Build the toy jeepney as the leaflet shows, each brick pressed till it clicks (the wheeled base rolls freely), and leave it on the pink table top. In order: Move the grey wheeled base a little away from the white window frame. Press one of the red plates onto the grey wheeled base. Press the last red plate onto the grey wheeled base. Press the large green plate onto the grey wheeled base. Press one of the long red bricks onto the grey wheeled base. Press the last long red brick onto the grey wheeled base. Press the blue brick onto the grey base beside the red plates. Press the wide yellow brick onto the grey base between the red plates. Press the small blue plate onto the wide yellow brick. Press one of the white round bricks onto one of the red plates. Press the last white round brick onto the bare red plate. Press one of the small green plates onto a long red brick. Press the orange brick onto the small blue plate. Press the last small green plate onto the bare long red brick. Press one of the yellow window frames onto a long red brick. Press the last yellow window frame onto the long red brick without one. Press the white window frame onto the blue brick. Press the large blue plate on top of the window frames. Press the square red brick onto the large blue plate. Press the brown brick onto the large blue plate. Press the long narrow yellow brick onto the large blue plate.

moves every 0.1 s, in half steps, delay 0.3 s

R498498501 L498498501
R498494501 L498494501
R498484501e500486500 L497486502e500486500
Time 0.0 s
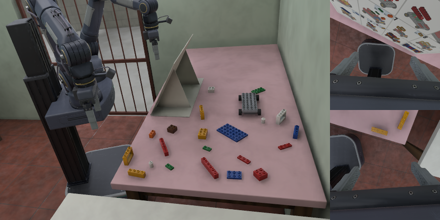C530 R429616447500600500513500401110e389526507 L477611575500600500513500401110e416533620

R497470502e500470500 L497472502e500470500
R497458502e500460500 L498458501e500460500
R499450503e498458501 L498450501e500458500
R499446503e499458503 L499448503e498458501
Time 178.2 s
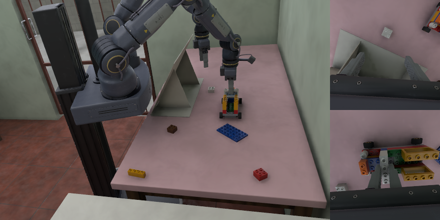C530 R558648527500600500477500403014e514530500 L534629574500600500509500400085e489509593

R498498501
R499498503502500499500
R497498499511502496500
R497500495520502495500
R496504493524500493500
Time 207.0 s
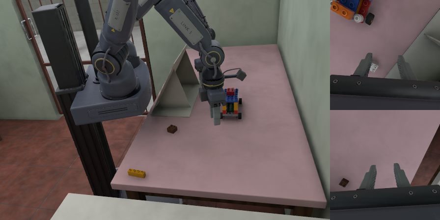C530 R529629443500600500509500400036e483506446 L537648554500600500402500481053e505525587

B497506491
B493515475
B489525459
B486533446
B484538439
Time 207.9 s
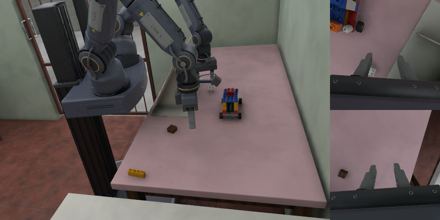C530 R499629442500600500488500401036e456506454 L530648549500600500400500502053e507525588

B494513479
hold
hold
hold
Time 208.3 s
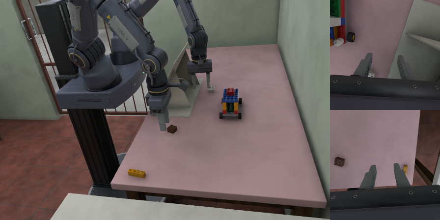C530 R484629444500600500477500403036e441506461 L527648546500600500401500513053e508525587

hold
hold
hold
hold
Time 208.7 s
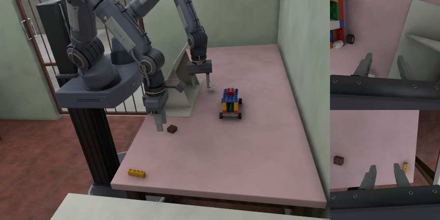C530 R483629443500600500476500403036e441506461 L527648546500600500401500514053e508525587

R489508497500502500500 L497484499
R475522491500504500500 L497464495
R454540480500508500500 L493442476500498500500
R438558471499510498500 L489426451500494500500
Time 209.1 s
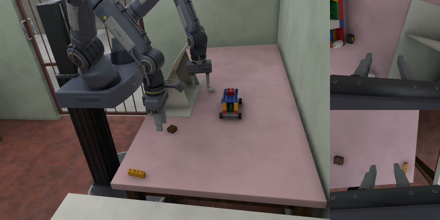C530 R482631443500600500475500403036e441507461 L527645545500600500401500514053e507524588

R425574464499512498500 L482430423500490500500
R419580463498512501500 L476444401500486500500
R425578464498512501500 L467460388500482500500
R436570472500510500500 L460470387500478500500
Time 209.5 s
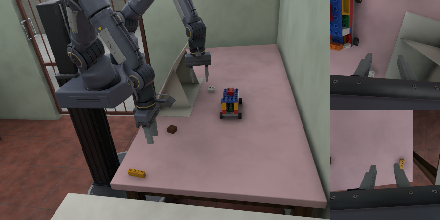C530 R468645436500600500467500405036e442512453 L524631532500600500400500508053e502518586

R458552482500508500500 L453480389500476500500
R477534492 L450486391498474501500
R489516497 L439498396498478501500
L430512408
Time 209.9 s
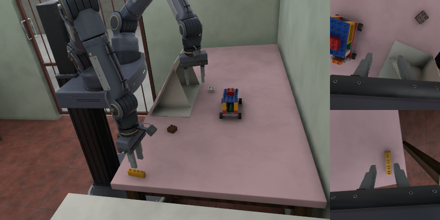C530 R456659430500600500461500408036e442523443 L515625507500600500400500491053e496520569

L427534444499508498500
L428554478499524498500
L431580504498534501500
R499498503 L443596516498536501500
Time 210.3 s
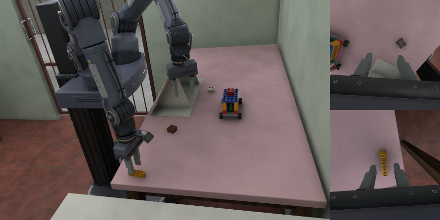C530 R455660430500600500461500408036e442525442 L502629490500600500401500486053e488525554

L459602516500528500500
L475596512500518500500
L488570507
L496544505
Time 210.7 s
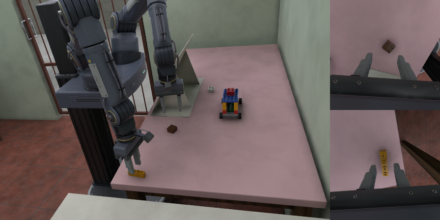C530 R455660430500600500461500408036e442525442 L489649492500600501401500510053e487534546

L499518503
hold
hold
hold
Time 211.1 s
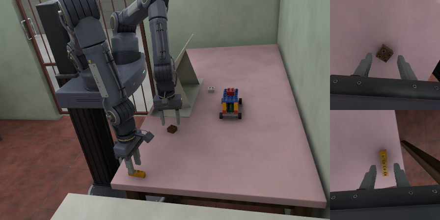C530 R455660430500600500461500408036e442525442 L488660493500600500401500513053e488541542

L498498501500502500500
hold
R499498503
hold
hold
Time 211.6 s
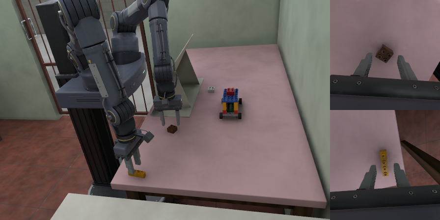C530 R455660430500600500461500408036e442525442 L488660493500600500401500514053e488541542

L499498503499504498500
R499498503 L499498503499512498500
L499498503500522500500
L501500502500532500500
L501500502500542500500
L499500503500548500500
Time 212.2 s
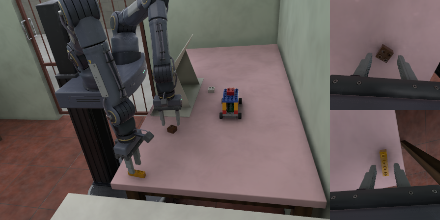C530 R455660430500600500461500408036e442525442 L488660493500600500402500521053e488541543

L499500503498544501500
L499504503498536501500
L499516503500520500500
L498528501
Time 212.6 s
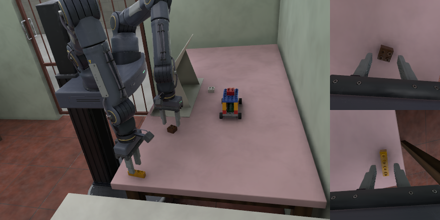C530 R455660430500600500461500408036e442525442 L488661493500600500416500554053e491543544

L499526503
L499516503499500498460
L499508503499500498460
L498502501500500500460
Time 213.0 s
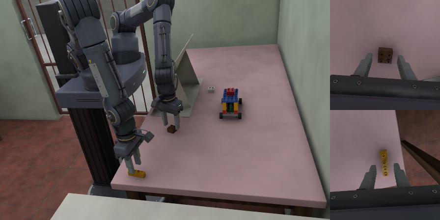C530 R455660430500600500461500408036e442525442 L488665493500600500421500561053e492547543

hold
L499498503500500500460
L499498503500500500467
hold
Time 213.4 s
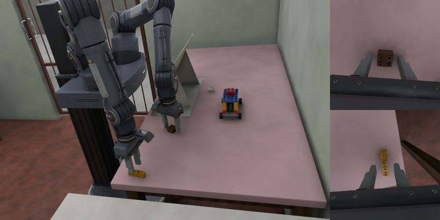C530 R455660430500600500461500408036e442525442 L488667493500600500421500561040e492548543

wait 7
L497498504
hold
hold
hold
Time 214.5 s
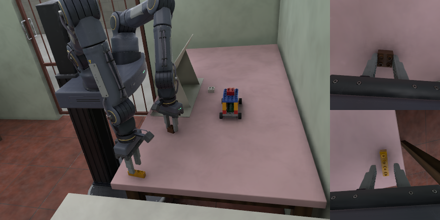C530 R455660430500600500461500408036e442525442 L488667493500600500421500561030e492548543

L501480502
L508460502500498500500
L532438507500494500500
L561426514500488500500
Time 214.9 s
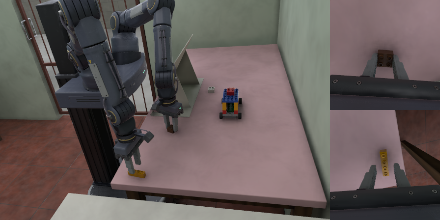C530 R455660430500600500461500408036e442525442 L489665493500600500421500561030e492546543

L590428518500484500500
L609436519500480500500
L617446521500478500500
L623450523500476500500
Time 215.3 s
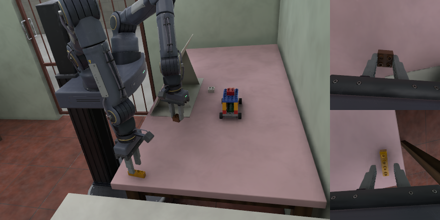C530 R455660430500600500461500408036e442525442 L504649496500600500415500553030e497538552

L623458523500478500500e537522537
L625464522499478498500
L623476523499478498500
L605488519500480500500
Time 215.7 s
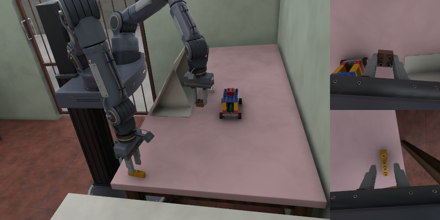C530 R455660430500600500461500408036e442525442 L528640499500600500408500540030e505539562

L572504514500486500500
L537516509499492498500
L515512506
hold
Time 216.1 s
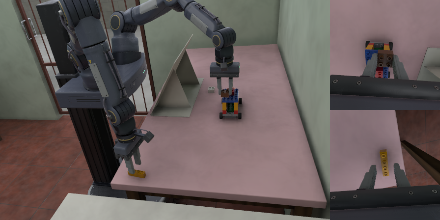C530 R456660430500600500461500408036e442525442 L552638503499600500403499526030e510549564

hold
hold
L498500505502500499500
L500500509
hold
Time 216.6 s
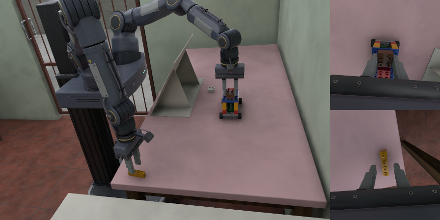C530 R455660430500600500461500408036e442525442 L553639504500600500403500525030e511551563

L500502504
L498506501
L498508501
L498506501
